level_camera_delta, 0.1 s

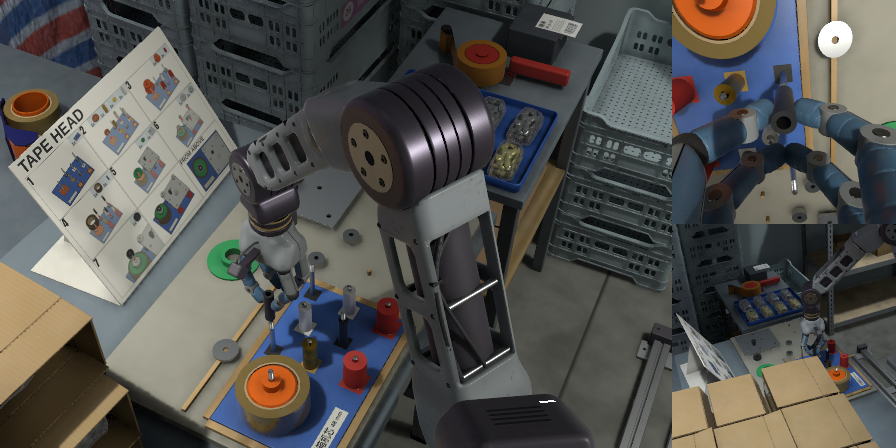R -94 1011 835, -1 100 1, -85 -1 53, 10, tips 18 -13 147, 18 14 146, -18 6 146, -18 -5 146. Base. Camera 1169, 0 72 69, 100 0 0

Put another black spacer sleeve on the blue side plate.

R501504500500500500490t500507497i500490496m500491496r500509496 B500500500
